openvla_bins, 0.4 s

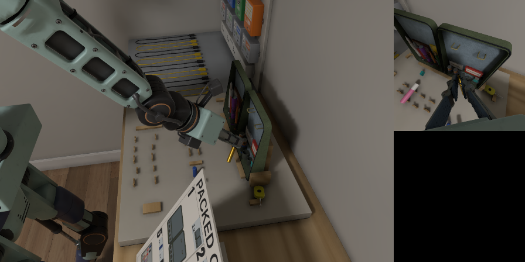R 89 22 704, 60 27 76, 69 30 -65, 9. Base. Camera 618, -4 -73 -68

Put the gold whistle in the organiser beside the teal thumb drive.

131 123 119 177 203 125 13 128 128 128
